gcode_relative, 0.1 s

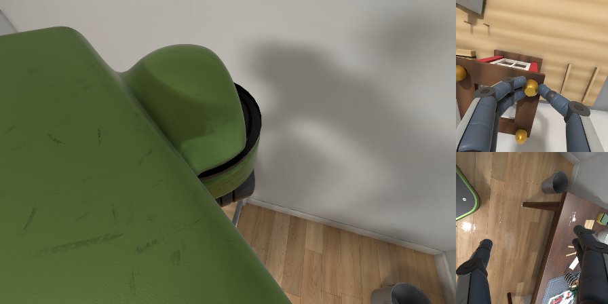R 339 -316 111, 40 -15 -90, 85 -31 43, 126, tips 0 -75 146, 12 74 147, -12 74 147. L 33 824 211, 4 -4 -100, -79 61 -6, 17, tips 0 17 145, 12 -17 146, -12 -17 147. Base. Head 68 55. Camera 59 71 998, 22 53 -82, 93 -38 0

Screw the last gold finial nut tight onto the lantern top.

T2 G91 G1 X0.2 Y0.0 Z-0.5 A0.0 B0.2 C-2.7 S2.0
T2 M100 (thumb) 0.0 2.9 0.9
T2 M100 (index) 0.0 -2.6 0.5
T2 M100 (middle) 0.0 -2.5 0.5
